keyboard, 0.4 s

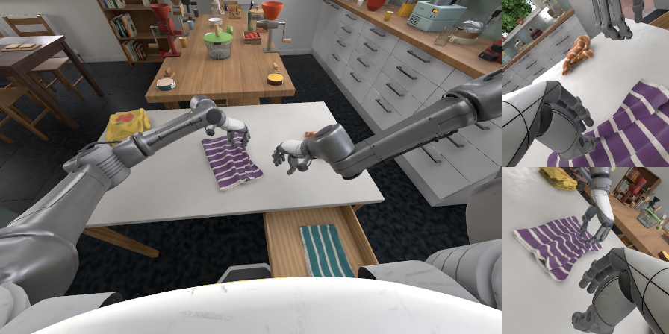R 123 504 377, -1 100 -1, -59 0 80, 39, tips 14 23 134, 25 78 135, 6 79 135, -11 79 131. L -52 544 533, 3 100 1, -97 3 -26, 16, tips 16 -35 135, 24 -67 135, 7 -67 135, -12 -67 132. Base. Camera 1413, 0 80 60, 100 0 0

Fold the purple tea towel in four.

R> d39 r5 s3 e9 x1 L> d3 r1 s15 q2
